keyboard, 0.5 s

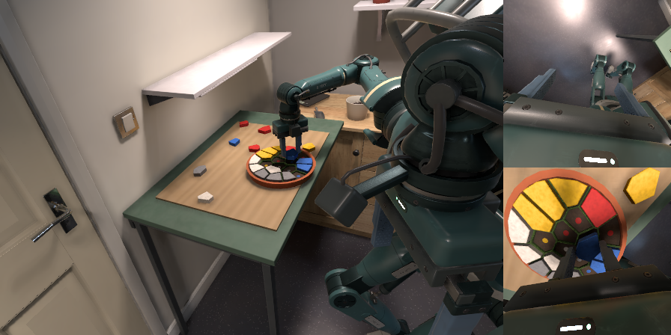R 84 556 916, 0 100 0, 94 0 34, 45. L 129 279 190, 0 100 0, -6 0 100, 110. Base. Camera 626, -5 55 83, 100 10 0

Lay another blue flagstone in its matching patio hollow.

R> f13 x6
